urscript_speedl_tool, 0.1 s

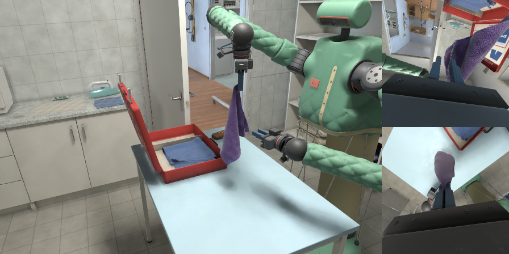R 191 326 1109, 0 100 0, 15 0 99, 3. L 268 526 1085, -52 4 86, -86 1 -52, 22. Base. Camera 808, -2 41 91, 100 4 0

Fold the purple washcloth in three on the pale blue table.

speedl(in_tool([0.000, 0.000, 0.000, 0.00, 0.00, 0.00]), a=5) # right
rq_move(255) # right
speedl(in_tool([-0.008, -0.016, 0.050, 0.00, 0.00, 0.00]), a=5) # left
rq_move(205) # left
set_base([0.000, 0.000, 0.00])
